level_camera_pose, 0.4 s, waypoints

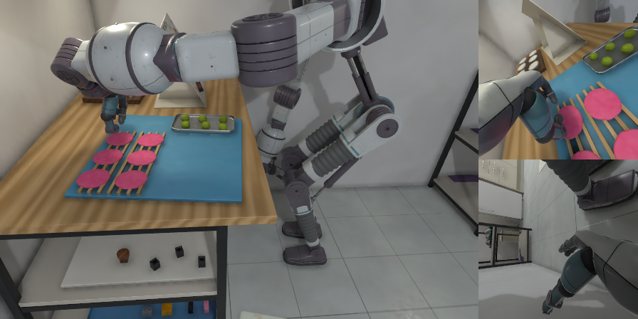R 403 1074 1569, 83 -1 56, 44 62 -65, 119, tips 21 -14 152, 30 130 154, 6 130 155. L -343 440 844, 0 100 0, 0 0 -100, 16, tips 24 -32 133, 26 -82 135, 9 -54 93. Base. Camera 1306, 2 54 84, 100 -3 0
R601769642583499556544562435119t500500500i500500500m500500500 L414610461500600500500500400016t500500500i500500500m500500500 B500500500

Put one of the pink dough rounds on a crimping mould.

R601769642583500556544562435119 L414612461t500499500i500499500m499500500
